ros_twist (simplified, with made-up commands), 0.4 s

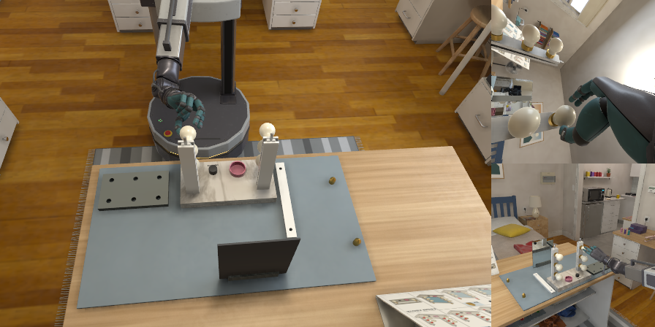R 798 50 241, 100 -3 0, 2 79 62, 50, tips 15 15 122, 24 80 123, 6 80 123, -9 31 79, -18 32 70. Base. Camera 1414 148 973, -56 6 -83, 4 100 5

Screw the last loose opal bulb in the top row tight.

twist: {linear: {x: 0.023, y: 0.001, z: -0.008}, angular: {x: -2.02, y: -0.11, z: 0.00}}
gripper: {position: 0.050}
thumb: {thumb_x: 0.000, thumb_y: 0.000, thumb_z: 0.000}
index: {index_x: 0.000, index_y: 0.000, index_z: 0.000}
middle: {middle_x: 0.000, middle_y: 0.000, middle_z: 0.000}
ring: {ring_x: 0.000, ring_y: 0.000, ring_z: 0.000}
little: {little_x: 0.000, little_y: 0.000, little_z: 0.000}
cmd_vel: {linear: {x: 0.000, y: 0.000}, angular: {z: 0.000}}
